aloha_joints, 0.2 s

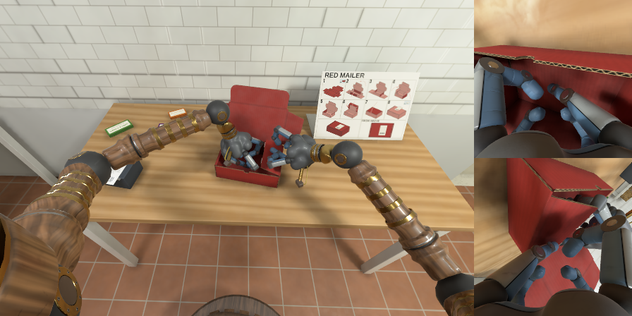R joints 60 44 -86 115 60 -54 -13, 706 -31 105, 45 71 -54, 31 45 84, 12, tips 0 3 177, 34 0 132, 0 35 132, -34 0 132. L joints 43 62 -87 97 77 -78 4, 684 66 19, 0 -39 -92, -68 68 -29, 12, tips 0 -3 177, 34 0 132, 0 -34 132, -35 0 132. Torso joints 266. Base. Camera 112 13 728, 64 11 -76, 17 -99 0
[0.748, 1.079, -1.514, 1.697, 1.335, -1.358, 0.066, 0.06, 0.000, -0.003, 0.177, 0.034, 0.000, 0.132, 0.000, -0.034, 0.132, -0.035, 0.000, 0.132, 1.043, 0.773, -1.502, 1.999, 1.054, -0.941, -0.227, 0.06, 0.000, 0.003, 0.177, 0.034, 0.000, 0.132, 0.000, 0.035, 0.132, -0.034, 0.000, 0.132, 0.266, 0.000, 0.000, 0.000]

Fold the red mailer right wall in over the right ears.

[0.745, 1.090, -1.497, 1.708, 1.351, -1.382, 0.080, 0.17, 0.000, 0.020, 0.187, 0.035, -0.001, 0.132, 0.000, -0.034, 0.132, -0.034, 0.001, 0.132, 1.060, 0.751, -1.517, 1.993, 1.032, -0.921, -0.240, 0.09, 0.000, -0.002, 0.180, 0.034, 0.000, 0.132, 0.000, 0.034, 0.132, -0.034, 0.000, 0.132, 0.266, 0.000, 0.000, 0.000]
